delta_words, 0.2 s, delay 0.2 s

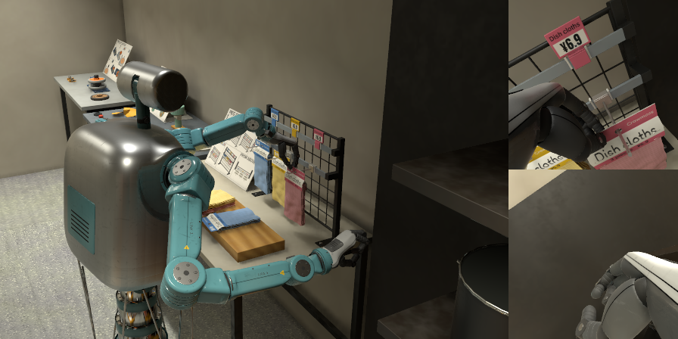R 282 743 1265, 71 57 41, 50 -82 28, 6, tips 18 32 107, 18 62 108, 6 43 74. L 130 728 1855, 20 96 -20, -84 6 -53, 0, tips 16 -42 122, 21 -55 124, 4 -57 124. Base. Camera 1005, 0 37 93, 100 0 0

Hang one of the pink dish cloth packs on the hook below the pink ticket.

R right 0 close 1t500499500i500500500m500500500 L right 26 down 2 away 15 tipaway 1 cw 1 tipright 1t501488496i499511496m500503499
